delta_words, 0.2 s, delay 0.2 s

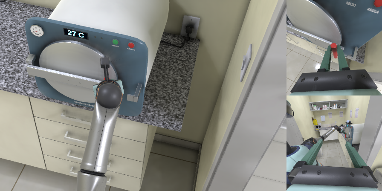R 540 637 412, -95 7 31, 32 18 93, 80. L -52 854 804, -7 62 78, 97 -16 21, 18. Camera 1992, 5 75 66, 100 -7 0

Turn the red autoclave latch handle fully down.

R right 0 L left 10 down 3 away 4 tipaway 1 ccw 1 tipright 8 close 6
